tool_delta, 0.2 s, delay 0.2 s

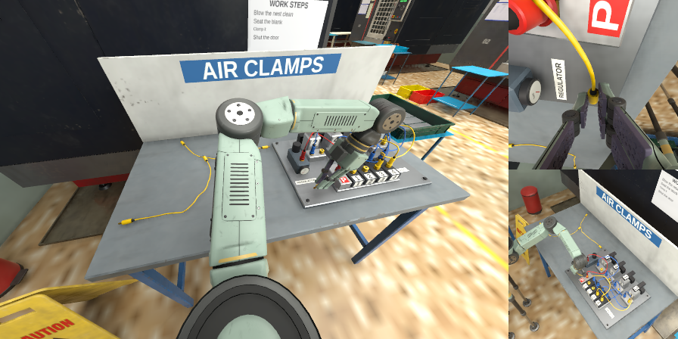R 227 424 380, -38 92 -9, 33 5 -94, 12. Base. Head -4 44. Camera 492, 0 69 72, 100 0 0

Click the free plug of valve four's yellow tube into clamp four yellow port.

R496499489501502499488 B500500500
